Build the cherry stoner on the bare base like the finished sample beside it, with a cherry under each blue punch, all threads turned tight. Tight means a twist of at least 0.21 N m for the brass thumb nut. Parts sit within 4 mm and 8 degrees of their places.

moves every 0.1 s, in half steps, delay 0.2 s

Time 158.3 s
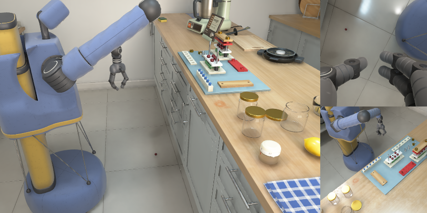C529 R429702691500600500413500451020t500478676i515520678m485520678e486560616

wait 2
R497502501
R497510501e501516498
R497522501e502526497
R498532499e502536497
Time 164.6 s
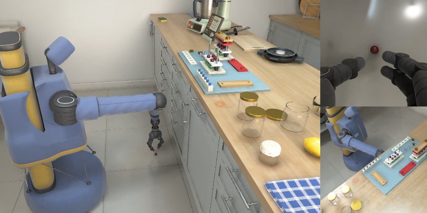C529 R492860721500600500407500462029t500474676i515525678m485525678e496703638

hold
R498520499e497536493
R496544495e494564487
R497556493
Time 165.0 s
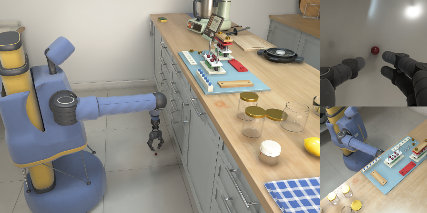C529 R492860721500600500407500462029t500474676i515525678m485525678e496702638

R498546499
R497526501
R500506500
hold
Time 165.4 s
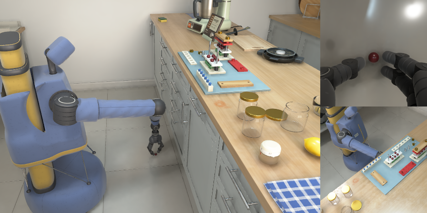C529 R492872720500600500407500462029t500474677i515525678m485525678e494714637

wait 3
R500498500
R500500500
R500502500
hold
R500500500
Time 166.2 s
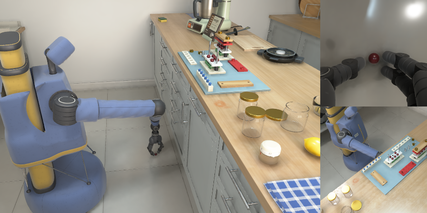C529 R492872720500600500407500462029t500474676i515525678m485525678e494715637

R500500500
hold
R500500500
hold
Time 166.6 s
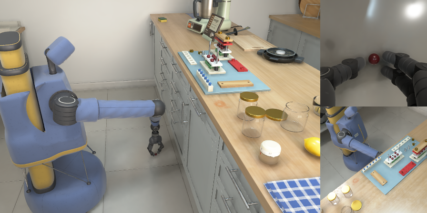C529 R492873720500600500407500462029t500474676i515525678m485525678e494715637

R500500500
R501500498
hold
R500500500
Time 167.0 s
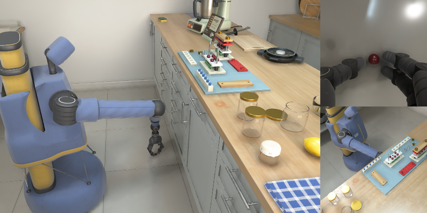C529 R492873720500600500407500462029t500474677i515525678m485525678e494716637

hold
hold
hold
Rt500508500i500491500m500491500
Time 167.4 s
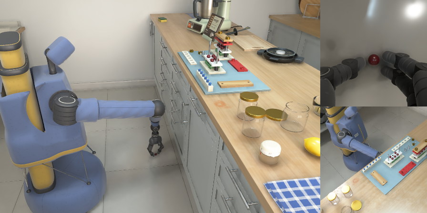C529 R492874720500600500407500462029t500474677i515525678m485525678e494716637

Rt500501500i500499500m500498500
Rt500504499i500496499m500496499
Rt500505500i500494500m500494500
Rt500504500i500495500m500495500
Rt500504500i500496500m500495500
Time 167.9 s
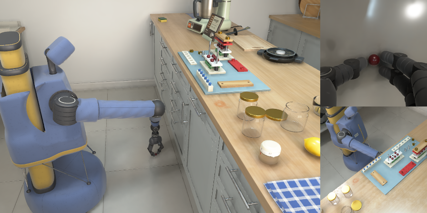C529 R492874720500600500407500462018t500479676i515519678m485519678e494716637

Rt500501499i500499499m500499499
Rt500504498i500497498m500498498
Rt500506497i500494497m500496498
Rt500506498
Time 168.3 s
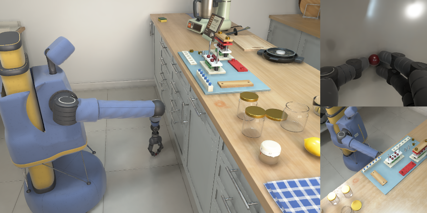C529 R492874720500600500407500462013t500481676i515518678m485515677e494716637

Ri500494498
hold
hold
Ri500493498
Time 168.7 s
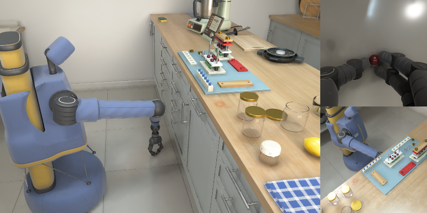C529 R492874720500600500407500462009t500483675i515517678m485511676e494716637

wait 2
R500494500
R500490500
R500482500
R498476499
R498470499
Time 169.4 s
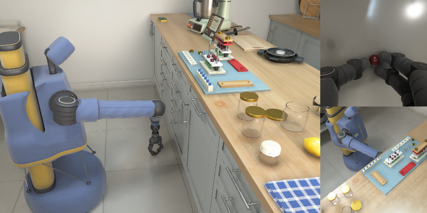C529 R492872720500600500407500462009t500483675i515517678m485511676e494715637

R500464500
R499462502
R500466500
R498480499
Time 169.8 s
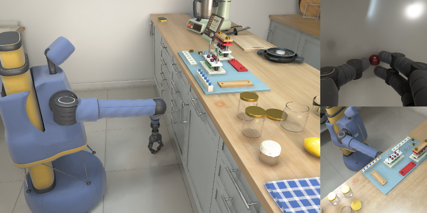C529 R492866720500600500407500462009t500483675i515517678m485511676e496710635

hold
R500498500
hold
R498494499
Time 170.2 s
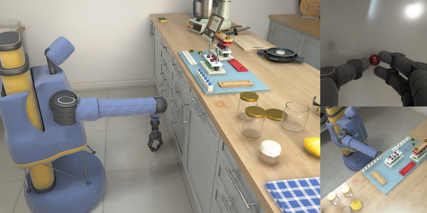C529 R492862720500600500407500462009t500483675i515517678m485511676e497708635

R487476494
R473452487
R458426480e519448479
R447410475500498500500e520436477
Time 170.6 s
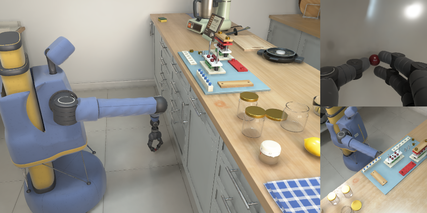C529 R490860719500600500407500462009t500483675i515517678m485511676e498707634

R445400474499496502500e518430476
R445400474499496502500
R448398473497496501500
R449398472497494501500
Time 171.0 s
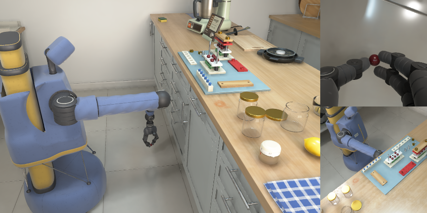C529 R479839714501600501408501461009t500483675i515517678m485511676e503689627

R448398473499494502500e507432478
R448398473499494502500e505432482
R448398473496494502500e502430482
R447396475496496502500e498432489
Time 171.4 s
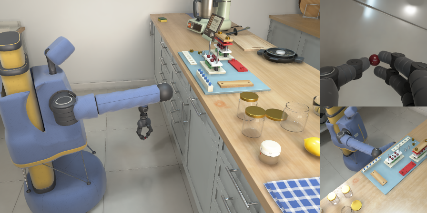C529 R468818707501600501410501457009t500483675i515517678m485511676e505674621

R447402472497496501500e498438484
R450396474499494502500e495430482
R447398472498494503500e492432483
R448396473497494501500e488428485
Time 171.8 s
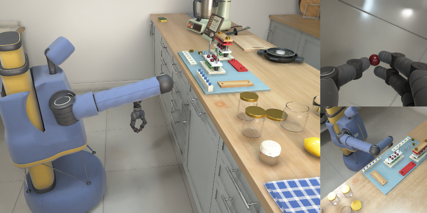C529 R457795702501600501411501454009t500483675i515517678m485511676e504658618

R448398473497494501500e487432487
R447400475497494501500e487434484
R449400476e485432483
R452404475499496502500e482434481
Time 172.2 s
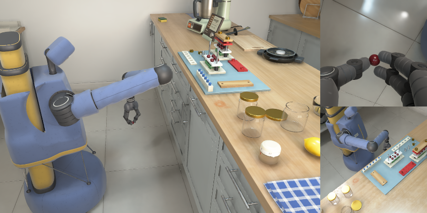C529 R445773695501600501414501450009t500483675i515517678m485511676e501642614

R461422479498496503500
R471446486496496502500
R484472495497498501500
hold
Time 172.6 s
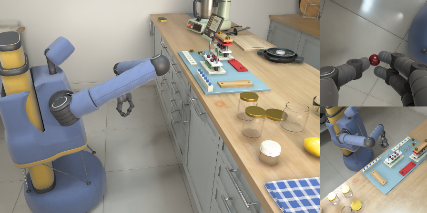C529 R437755691501600501415501447009t500483675i515517678m485511676e499631611

hold
hold
hold
hold
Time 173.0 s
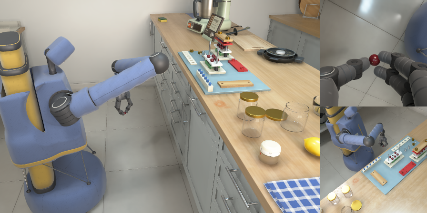C529 R435752690500600500415500447009t500483675i515517678m485511676e498629611

R497498501
R496498502
hold
hold
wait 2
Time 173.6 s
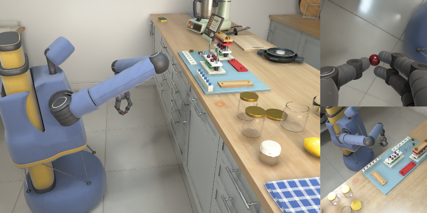C529 R435752690500600500415500447009t500483675i515517678m485511676e497629611

R500492500
R500484500e502488497
R497478501e503480499
R497474501e503476499
R497470501e502474497
R499460502e501468496
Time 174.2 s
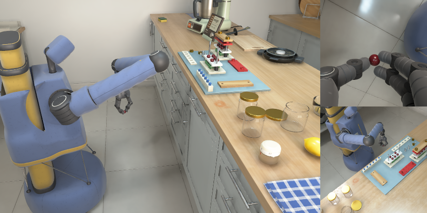C529 R435749690500600500416500447009t500483675i515517678m485511676e497624611

R499454502e502464494
R500454500e502462494
R498458499e502464497
R497462501e503466499
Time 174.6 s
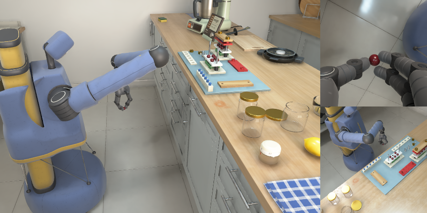C529 R435741690500600500415500447009t500483675i515517678m485511676e497618611

R497460501e503464499
R497460501e504464498
R499460502e502464497
R499462502e502468497
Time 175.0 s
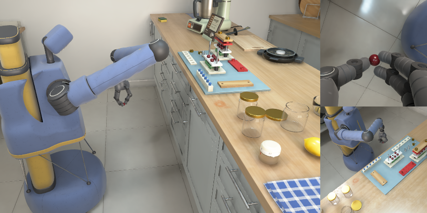C529 R435731690500600500415500447009t500483675i515517678m485511676e497607610

R498462499e502468497
R498464499e504468498
R499460502e504464498
R499460502e503462499
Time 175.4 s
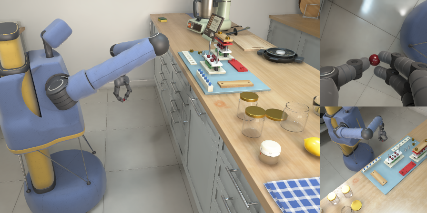C529 R435724690500600500415500447009t500483675i515517678m485511676e497601610

R497458501e502462497
R497460501e502466497
R497462501e502468497
R497464501e504470498
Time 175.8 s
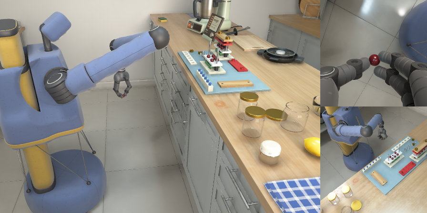C529 R435714690500600500415500447009t500483675i515517678m485511676e497591610

R499464502e504468498
R499460502e502464497
R497458501e502464497
R497460501e502464497
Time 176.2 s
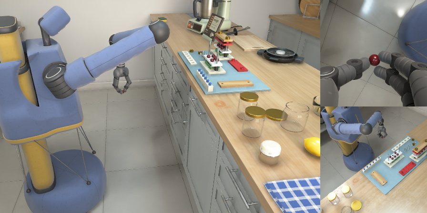C529 R435707690500600500415500447009t500483675i515517678m485511676e497583611

R498464499e504468498
R498460499e502464497
R499460502e502464497
R499462502e504466498
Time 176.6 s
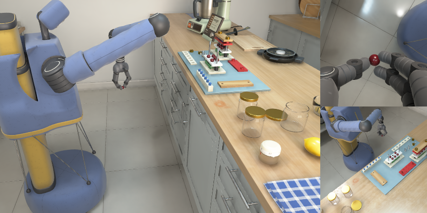C529 R435698690500600500415500447009t500483675i515517678m485511676e497574610

R497458501e504464498
R497456501e502462497
R497460501e502466497
R497462501e502466497
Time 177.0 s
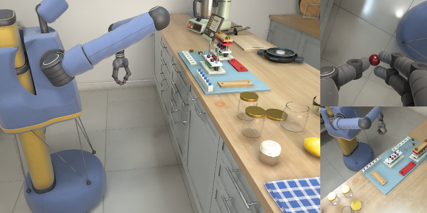C529 R435689690500600500415500447009t500483675i515517678m485511676e497566611

R497462501e502466497
R497462501e502468497
R499466502e504470498
R499462502e504468498
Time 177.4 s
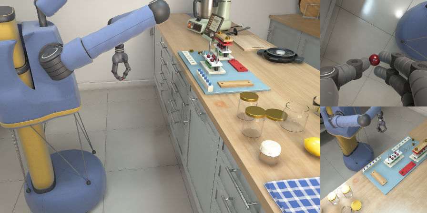C529 R435681690500600500415500447009t500483675i515517678m485511676e497558610

R497460501e504464498
R497458501e502462497
R497458501e502464497
R497462501e502468497
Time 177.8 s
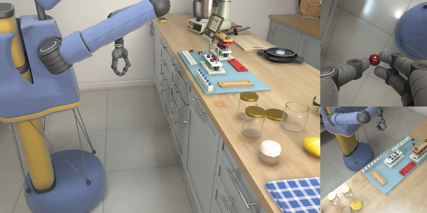C529 R435673690500600500415500447009t500483675i515517678m485511676e497549611

R497464501e502468497
R497464501e502468497
R497462501e504468498
R497460501e504466498
